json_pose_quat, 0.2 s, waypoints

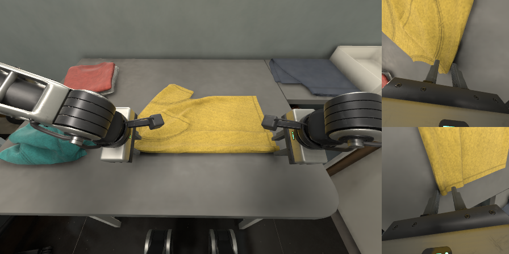R 351 -237 814, 37 -1 -93, 93 -1 37, 31. L 354 149 814, 37 -1 -93, -93 1 -37, 30. Base. Head 0 50. Camera 117 0 1175, 64 0 -77, 0 -100 0
{"right": {"position": [0.351, -0.237, 0.814], "rotation": [0.137, 0.699, 0.689, 0.133], "gripper": 0.031}, "left": {"position": [0.354, 0.149, 0.814], "rotation": [0.132, -0.691, 0.698, -0.135], "gripper": 0.030}, "base": [0.000, 0.000, 0.000], "head": [0.000, 0.879]}

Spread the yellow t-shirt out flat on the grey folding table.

{"right": {"position": [0.343, -0.237, 0.836], "rotation": [0.140, 0.698, 0.689, 0.135]}, "left": {"position": [0.346, 0.149, 0.837], "rotation": [0.132, -0.691, 0.698, -0.136]}}
